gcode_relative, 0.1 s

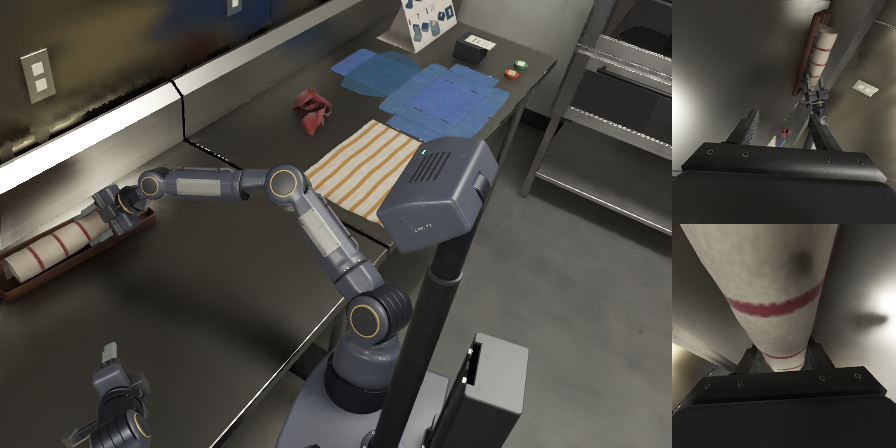R 791 -232 86, 68 35 -64, -73 29 -62, 58. L 476 110 159, 52 -74 -43, 51 -14 85, 72. Base. Camera 5 654 1160, 15 -73 -67, -94 -31 12

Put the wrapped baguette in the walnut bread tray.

T1 G91 G1 X0.0 Y0.0 Z0.0 A0.0 B0.0 C0.0 S55.1
